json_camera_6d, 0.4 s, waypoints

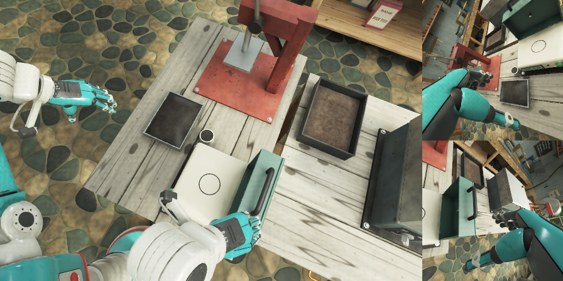R 25 137 369, -5 38 92, 93 -31 18, 63, tips 10 -8 81, 14 69 82, 3 70 83, -8 70 80, -19 69 68. L -227 -50 451, -5 38 92, -93 31 -17, 63, tips 10 8 81, 14 -69 82, 3 -70 83, -8 -70 80, -19 -69 68. Camera 762, 5 -38 -93
{"right": {"position": [0.025, 0.137, 0.369], "rotation": [-0.353, -0.872, 0.339, 0.934, -0.311, 0.175], "gripper": 0.063, "thumb": [0.010, -0.008, 0.081], "index": [0.014, 0.069, 0.082], "middle": [0.003, 0.070, 0.083], "ring": [-0.008, 0.070, 0.080], "little": [-0.019, 0.069, 0.068]}, "left": {"position": [-0.227, -0.050, 0.451], "rotation": [0.352, 0.873, -0.338, -0.935, 0.310, -0.174], "gripper": 0.063, "thumb": [0.010, 0.008, 0.081], "index": [0.014, -0.069, 0.082], "middle": [0.003, -0.070, 0.083], "ring": [-0.008, -0.070, 0.080], "little": [-0.019, -0.069, 0.068]}}

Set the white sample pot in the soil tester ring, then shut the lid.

{"right": {"position": [0.024, 0.145, 0.388], "rotation": [-0.354, -0.872, 0.338, 0.934, -0.311, 0.175], "gripper": 0.063, "thumb": [0.010, -0.008, 0.081], "index": [0.014, 0.069, 0.082], "middle": [0.003, 0.070, 0.083], "ring": [-0.008, 0.070, 0.080], "little": [-0.019, 0.069, 0.068]}, "left": {"position": [-0.228, -0.041, 0.470], "rotation": [0.352, 0.873, -0.338, -0.935, 0.310, -0.174], "gripper": 0.063, "thumb": [0.010, 0.008, 0.081], "index": [0.014, -0.069, 0.082], "middle": [0.003, -0.070, 0.083], "ring": [-0.008, -0.070, 0.080], "little": [-0.019, -0.069, 0.068]}}
